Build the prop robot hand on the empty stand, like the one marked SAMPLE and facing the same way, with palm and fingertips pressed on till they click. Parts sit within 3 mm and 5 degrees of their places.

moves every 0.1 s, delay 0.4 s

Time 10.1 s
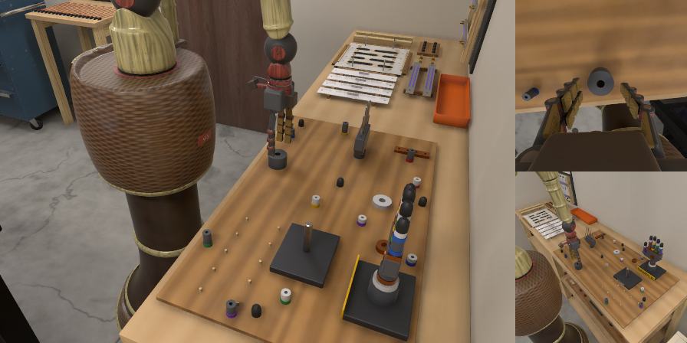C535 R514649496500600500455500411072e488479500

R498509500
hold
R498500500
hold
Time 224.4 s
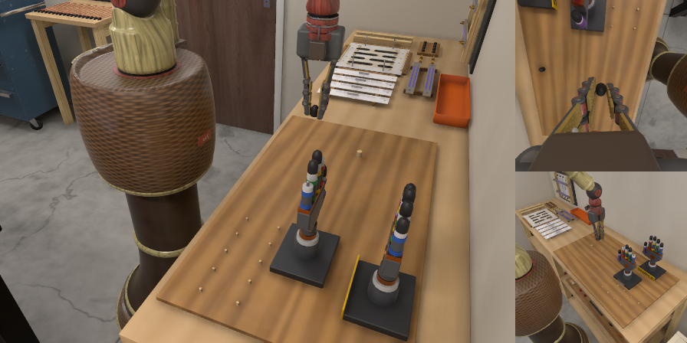C535 R532600454501600501403500526018e466458489

R496496453498498501500
R497498466
R498499479499499500500
R499500491
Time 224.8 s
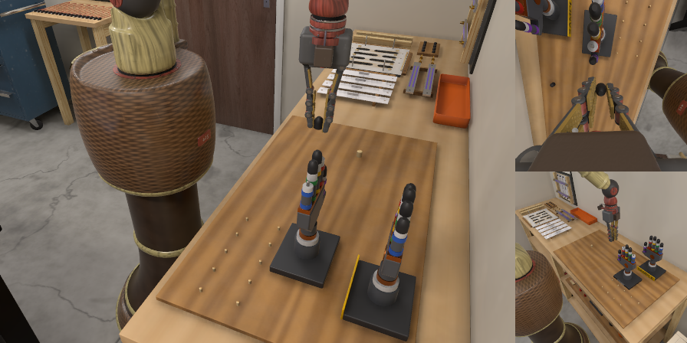C535 R532595430501600501402501520018e466460479

hold
hold
hold
hold
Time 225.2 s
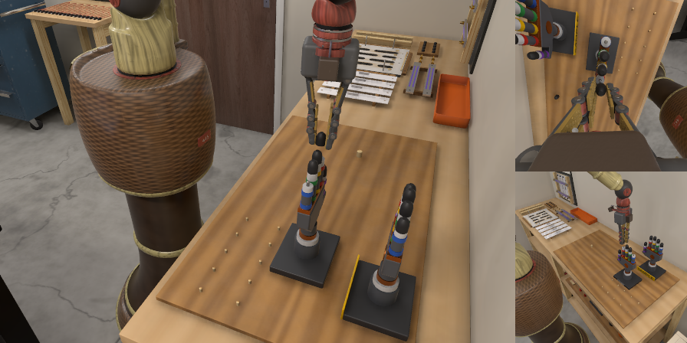C535 R531594415500600500402500518018e468463472

hold
R500498502
hold
hold
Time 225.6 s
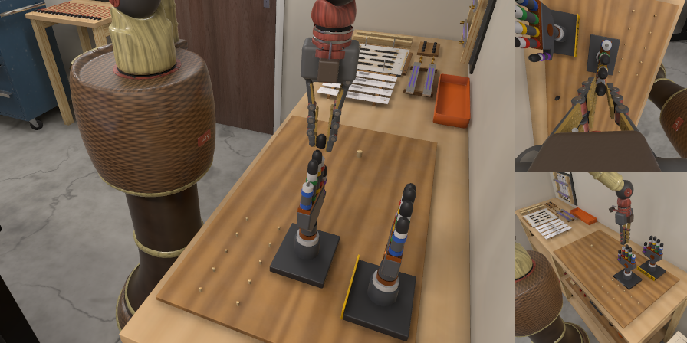C535 R531594414500600499402500518018e468464471

hold
R498504501500500500490
R498509501
R498510501
R499507501
